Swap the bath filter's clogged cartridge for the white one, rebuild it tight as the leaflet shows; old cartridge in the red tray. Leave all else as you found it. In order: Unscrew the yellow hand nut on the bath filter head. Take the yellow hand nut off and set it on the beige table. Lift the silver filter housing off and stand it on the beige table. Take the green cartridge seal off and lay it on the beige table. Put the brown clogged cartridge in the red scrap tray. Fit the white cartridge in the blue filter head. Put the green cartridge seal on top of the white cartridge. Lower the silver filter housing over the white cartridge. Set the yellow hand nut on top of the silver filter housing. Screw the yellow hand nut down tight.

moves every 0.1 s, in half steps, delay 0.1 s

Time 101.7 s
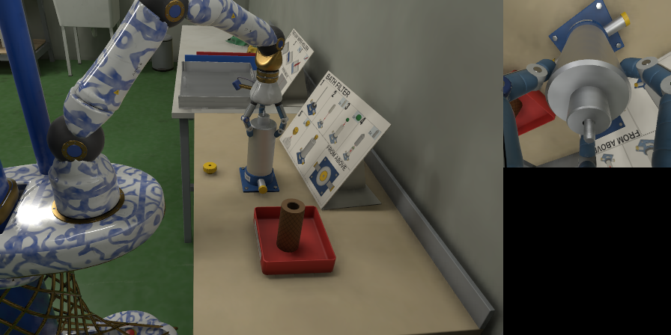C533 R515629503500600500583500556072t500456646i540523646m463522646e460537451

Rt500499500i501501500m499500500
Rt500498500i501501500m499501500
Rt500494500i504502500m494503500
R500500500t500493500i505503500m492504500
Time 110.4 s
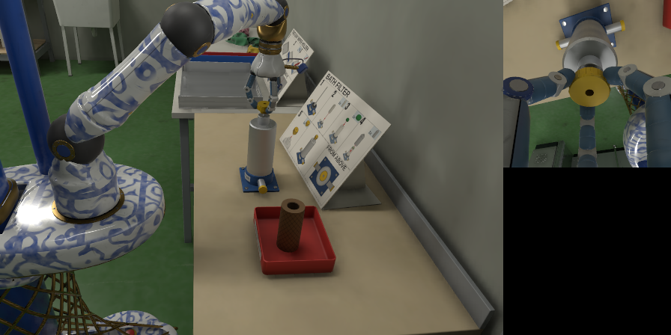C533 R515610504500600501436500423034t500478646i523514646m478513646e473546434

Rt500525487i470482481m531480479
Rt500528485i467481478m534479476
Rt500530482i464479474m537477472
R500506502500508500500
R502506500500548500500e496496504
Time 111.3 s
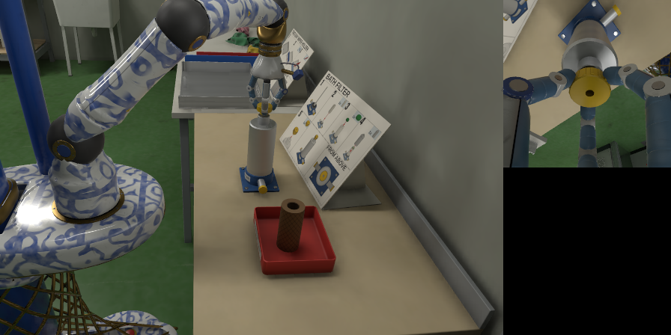C533 R516611504500600501405500468033t500478646i523514645m479514646e470544436

R502504496500614500500
R500504496500616502500
R500504496500616502500
R500504496500614502500
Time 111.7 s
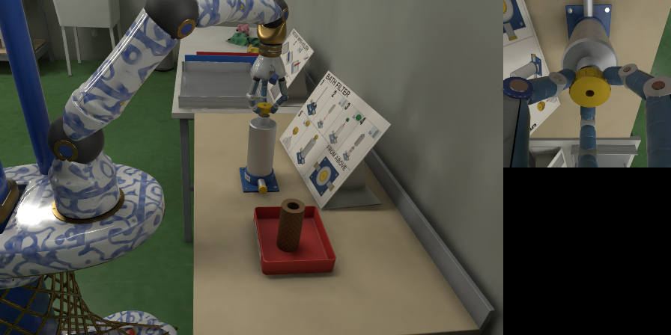C533 R516611503500600501414500551033t500478646i523513645m478514646e465539440

R498504496500614500500
R498504496500614500500e485490514
R496504496500616502500
R496504498500616502500
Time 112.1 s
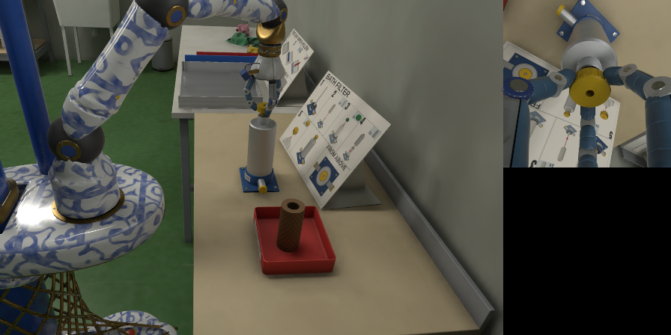C533 R515611503501600501481499598033t500478646i523514645m478514646e461536443

R496504498500614502500
R496504500500614502500
R496504500500614502500
R496504500500614502500m536476473
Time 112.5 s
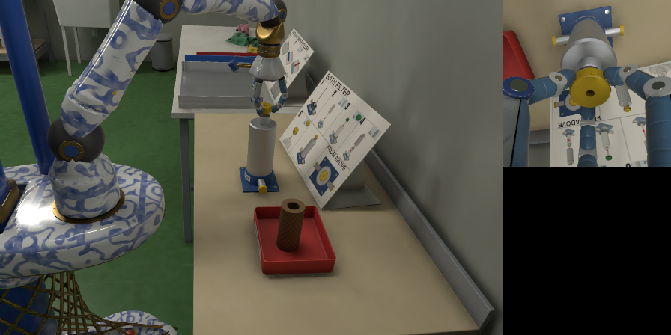C533 R515612502500600501562499579033t500478646i523514645m478514646e457535447

R496504502500614500500
R498504502500616500500
R498504502502616502500
R498504504502614502500
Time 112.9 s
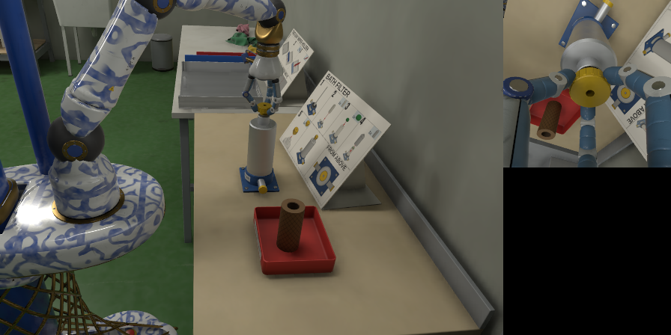C533 R514612503500600500600500505033t500478646i523514645m479514646e454534450

R500504504500614500500
R500504504500614500500
R500504504500616500500e495500511
R502504502500616500500
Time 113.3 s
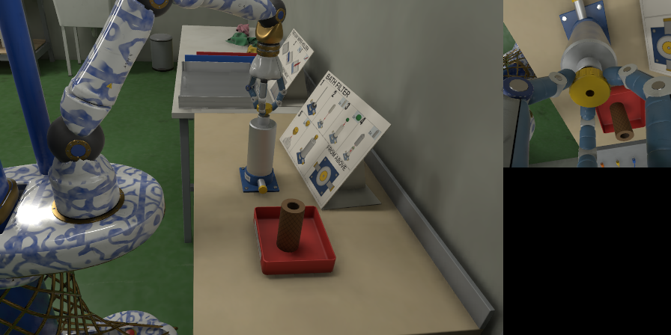C533 R514612504500600500570500428033t500478646i523514645m478514646e452534454

R502504502502614500500
R502504502502614500500i463480475m536476473
R504504502500616500500
R504504500500614500500
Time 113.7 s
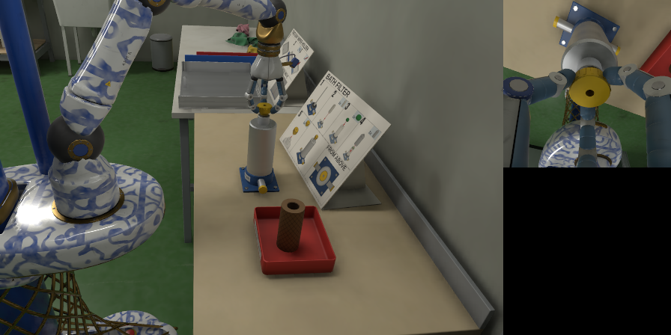C533 R515612504500600501492501400033t500478646i523514645m478513646e451534456

R504504500500610500500
R502504500500584500500e485502526
R502506498500558500500e469506552
R502506498500544500500e458514575
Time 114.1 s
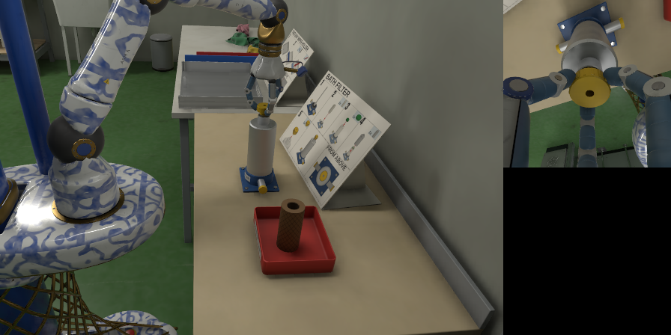C533 R515612504500600501425500433033t500478646i523514645m478513646e449534461

R502506498498542500500e455526587
R502504498498542498500e458536593
R500502500498532498500e466534574
R500502500500516498500
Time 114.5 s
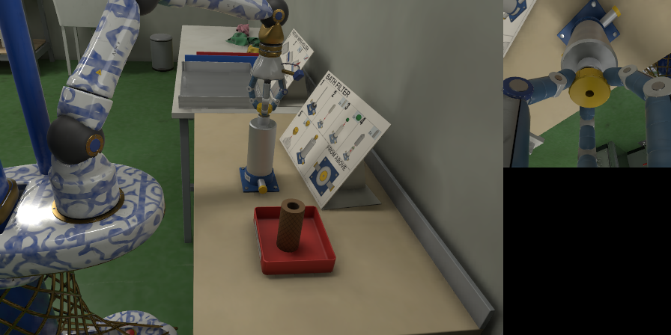C533 R516612504499600501408500461033t500478646i522514645m478513646e440539478

hold
hold
Rt500516493i480488490m521487489
Rt500501500i499500500m501500500
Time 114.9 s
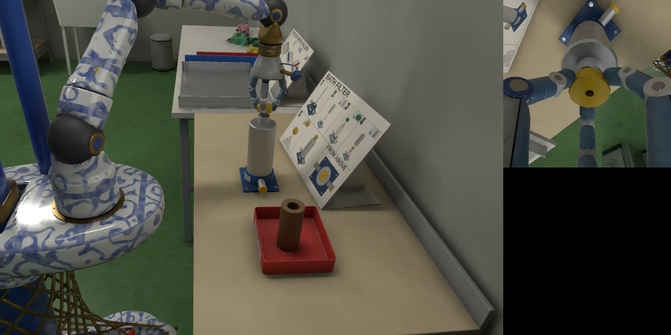C533 R516612504500600501406500467033t500478646i523514645m478513646e438541482

Rt500499500i501500500m499500500
R502502500498492500500t500499500i501501500m499500500
R500502500498452500500t500499499i501501500m499500500
R500502500500410500500t500498500i502501500m499501500
R500500498500390500500t500489500i508503500m494505500
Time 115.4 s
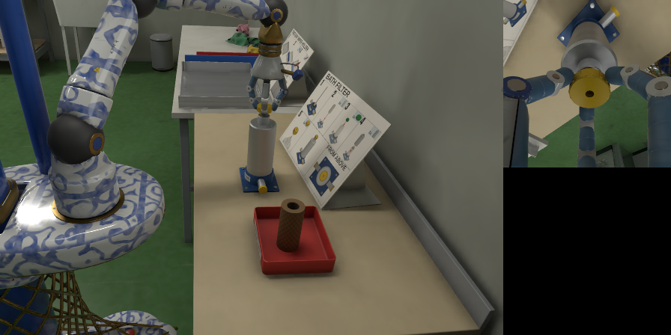C533 R516612504500600500411500453039t500475646i525516646m475514647e438540481

R498498498500388500500t500488500i508503500m492506499e506490479
R498498498500388500500t500492500i505502501m495504500
R500500498498388500500i501500500m498501500
R500498498500386500500
